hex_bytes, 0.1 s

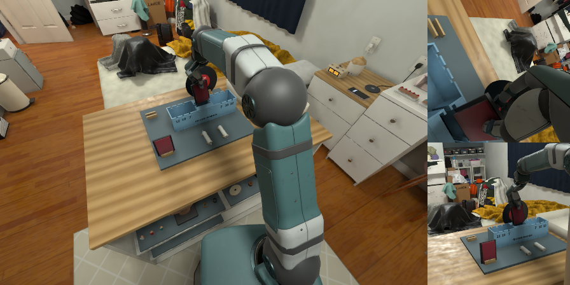R -63 440 664, 24 97 9, -65 8 76, 10, tips 15 32 125, 21 59 125, 4 55 125. Base. Camera 628, 0 78 62, 100 0 0

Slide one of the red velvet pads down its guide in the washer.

81B80D803800800800FFF800800800800800800800800800800800800
